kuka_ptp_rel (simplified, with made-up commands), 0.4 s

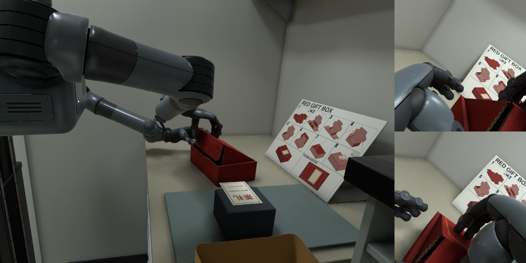R joints 81 10 -95 87 26 -75 107, 551 207 985, 26 4 -97, 96 11 26, 58, tips 16 3 123, 26 76 124, 6 78 124, -15 74 121. L joints -10 59 -26 111 87 18 37, 548 271 947, 57 -80 -20, -82 -55 -17, 82, tips 20 2 124, 28 -97 125, 6 -96 125, -17 -97 121. Torso joints 731. Base. Camera 209 -699 1275, 30 91 -27, 95 -30 5

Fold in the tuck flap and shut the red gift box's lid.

R: PTP_REL {A1 -0.66, A2 -0.96, A3 -4.13, A4 1.13, A5 -5.12, A6 -1.93, A7 5.52}
R: GRIP(44.8)
R: SET_index({index_x 0.2, index_y -1.4, index_z -0.9})
R: SET_middle({middle_x 0.0, middle_y -1.2, middle_z -0.9})
L: PTP_REL {A1 0.11, A2 -0.03, A3 -0.12, A4 -0.16, A5 -0.23, A6 0.05, A7 0.26}
L: GRIP(87.7)
L: SET_thumb({thumb_x -3.1, thumb_y 1.4, thumb_z -0.4})
